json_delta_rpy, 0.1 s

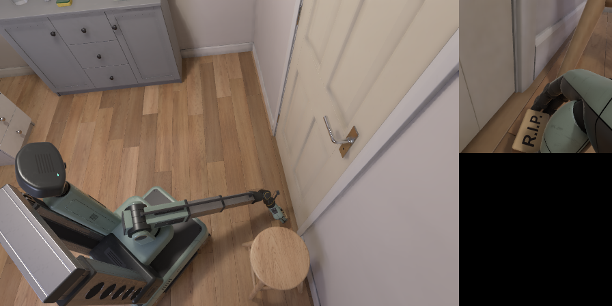R 689 -534 50, 38 -33 -86, -60 -80 4, 52, tips 15 15 124, 23 82 125, 6 81 126, -10 43 56. Camera 100 -618 1764, 38 35 -86, 63 -78 -4

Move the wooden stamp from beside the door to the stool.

{"arm": {"position": {"x": -13.3, "y": 0.3, "z": -0.7}, "rotation": {"roll": -0.1, "pitch": 0.1, "yaw": -3.8}, "grip": 0.38}}
